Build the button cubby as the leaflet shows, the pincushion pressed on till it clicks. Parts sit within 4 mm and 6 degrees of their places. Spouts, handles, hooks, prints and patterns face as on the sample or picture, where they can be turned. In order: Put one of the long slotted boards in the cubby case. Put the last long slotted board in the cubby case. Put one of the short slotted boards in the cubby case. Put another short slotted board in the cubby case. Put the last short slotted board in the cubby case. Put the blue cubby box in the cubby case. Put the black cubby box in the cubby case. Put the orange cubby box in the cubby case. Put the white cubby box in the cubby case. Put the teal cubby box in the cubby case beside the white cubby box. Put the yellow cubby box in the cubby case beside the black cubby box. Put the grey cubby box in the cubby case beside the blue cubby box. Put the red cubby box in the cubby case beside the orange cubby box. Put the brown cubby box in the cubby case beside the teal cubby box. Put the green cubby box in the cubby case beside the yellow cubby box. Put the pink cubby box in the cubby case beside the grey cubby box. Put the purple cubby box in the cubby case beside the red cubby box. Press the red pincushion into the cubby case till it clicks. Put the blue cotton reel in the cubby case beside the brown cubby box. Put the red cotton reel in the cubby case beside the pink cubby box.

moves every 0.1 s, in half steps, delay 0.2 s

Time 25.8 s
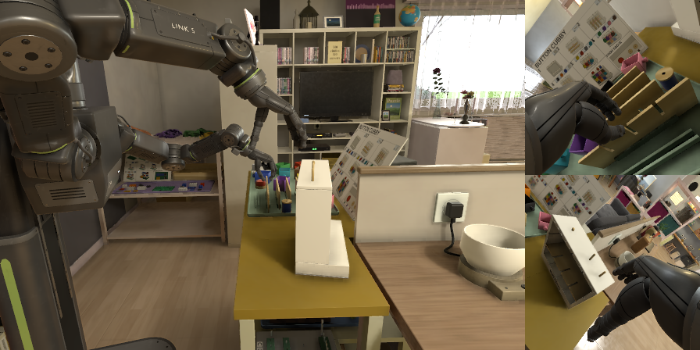C515 R506524406500600500596500528080t513490603i518589604m503590605r489590602l476588586e433478343 L502577525516599500401516498014t513474604i520448606m506448605r492466555l482466549e406562553

L498518499
L498530499
L497536501
L497536501
L497528501t500497500i500504500m500502500l501501501
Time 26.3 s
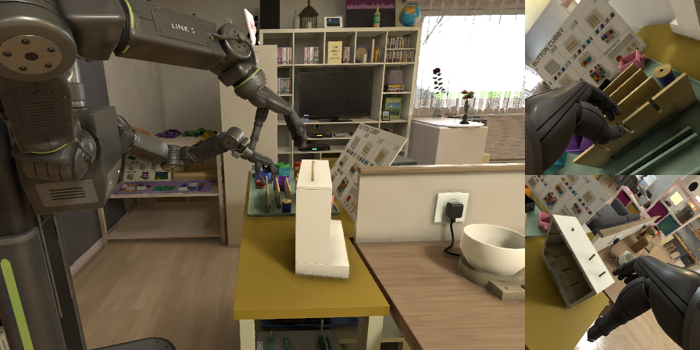C515 R506524406500600500596500528080t513490603i518589604m503590605r489590602l476588586e433478343 L502580525516599500401516498014t513474604i520448606m506448605r492466555l482466549e406563553

L498516499t500495500i500506500m500504500
hold
Lt500496500i500506499m500504500
Lt500496500i500506499m500505500
Lt500496500i500505500
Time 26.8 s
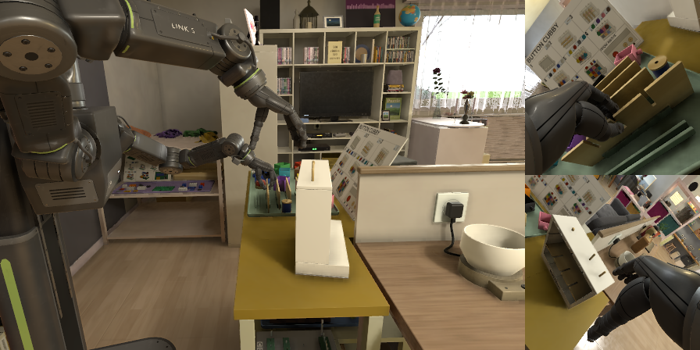C515 R506524406500600500596500528080t513490603i518589604m503590605r489590602l476588586e433478343 L502585525516599500401516498005t513470604i520453606m506451605r492466555l482467550e404565552

Lt500501500i499500500m500505500
Lt500496499i498502499m499501500
Lt501491497i498504497m499502498r500500499l500500499
Lt502485495i499504498m499503498r500500497l500500498
Li499505497m500503498
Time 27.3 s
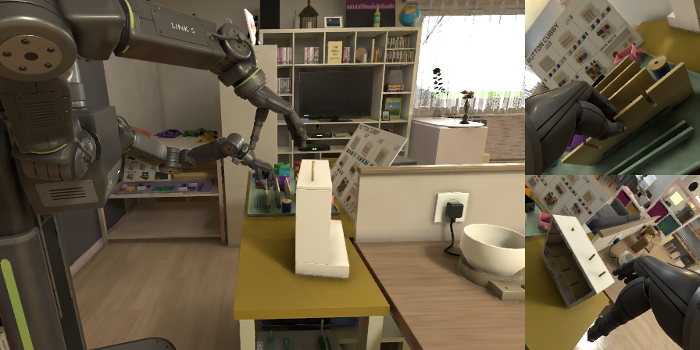C515 R506524406500600500596500528080t513490603i518589604m503590605r489590602l476588586e433478343 L502585525516599500401516498001t512470605i520456606m505456605r492466555l482467550e404565552

L497498501i498507497m500505498l501500498
L497496501t501488496i498508497r500500498l501500498
L497484501r500500498
L498468499503500499500r500500498l500500498
L496442495504502500500e516472509
L493422487509508500500r500500498l500500498e518448521
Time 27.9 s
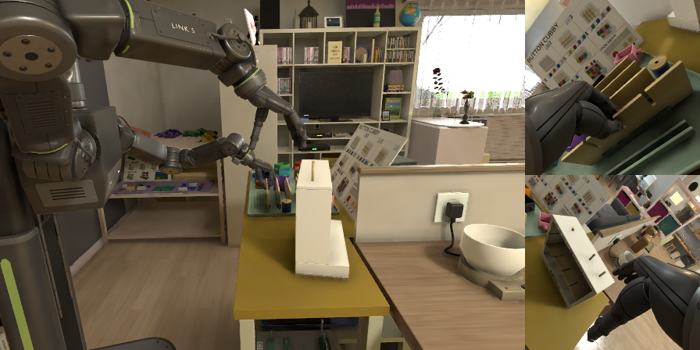C515 R506524406500600500596500528080t513490603i518589604m503590605r489590602l476588586e433478343 L502585525516599500401516498000t513468604i520456606m506455605r492466552l483467547e404565552

L482414470522520498500e520424531
L469420447538536498500e517408536
L454434421556554496500r500499498l500499499e520398531
L445446404570566497500e528390520
L444458397576572498500e538384505
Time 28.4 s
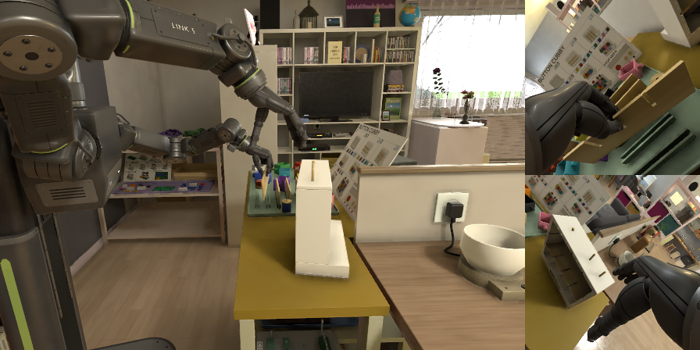C515 R506524406500600500596500528080t513490603i518589604m503590605r489590602l476588586e433478343 L499569520517598511402516510000t512468604i520456606m506455605r492467549l482467545e408553557

L450464394577574496500e545382492
Re502500501 L458472393579576497500e555374473
L465478392579576497500e561366453
L474484393579576497500e564360432
L482488395579574497500e563376416
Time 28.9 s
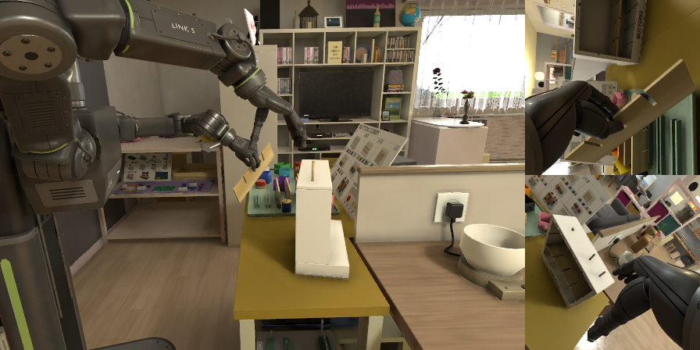C515 R506524406500600500596500528080t513490603i518589604m503590605r489590602l476588586e433478344 L489559500537579548423498563000t512468604i520456606m506455605r492466548l482466544e416528558

L490494397579574497500
L499500397579574497500
L507506395579576497500
L516510395577574496500
L523514394577574496500
